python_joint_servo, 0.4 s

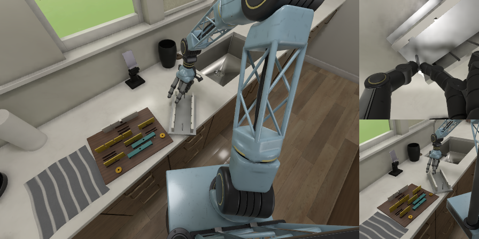R joints 11 32 22 107 -8 46 -116, 670 92 1003, -6 9 -99, -64 76 11, 0, tips 0 -13 175, 30 103 174, 0 10 177, -30 103 173. Torso joints 538. Camera 11 196 1676, 55 -6 -83, -11 -99 0
arm.servo_j([0.194, 0.554, 0.386, 1.875, -0.144, 0.799, -2.019])
arm.gripper.move(0.000)
arm.move_thumb(0.000, -0.013, 0.175)
arm.move_index(0.030, 0.103, 0.174)
arm.move_middle(0.000, 0.010, 0.177)
arm.move_ring(-0.030, 0.103, 0.173)
torso.move(0.538)

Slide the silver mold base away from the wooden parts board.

arm.servo_j([0.198, 0.556, 0.387, 1.869, -0.144, 0.804, -2.025])
arm.move_thumb(0.000, 0.014, 0.161)
arm.move_index(0.030, 0.108, 0.170)
arm.move_middle(0.000, -0.030, 0.152)
arm.move_ring(-0.030, 0.097, 0.176)
